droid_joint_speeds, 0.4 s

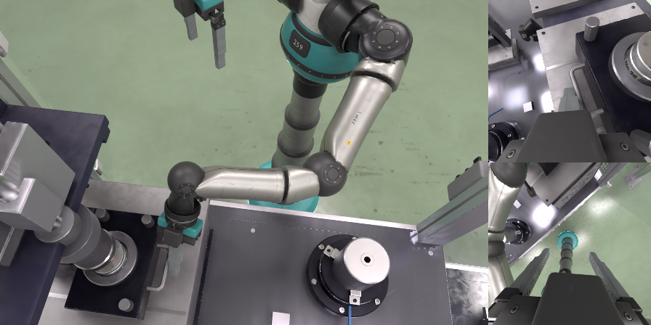R joints 123 15 -76 80 -60 115 -104, 339 -3 635, 0 0 -100, 0 -100 0, 80. L joints 69 28 -60 72 -148 88 -114, 617 231 348, 49 32 -81, 54 -84 -1, 0. Torso joints 536. Camera 592 442 1150, -28 -36 -89, -79 61 0

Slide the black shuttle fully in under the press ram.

[-0.01, 0.01, 0.00, -0.01, -0.01, 0.00, -0.02, 0.00, 0.04, -0.10, -0.02, -0.16, -0.02, -0.04, -0.02, 1.00, 0.000]
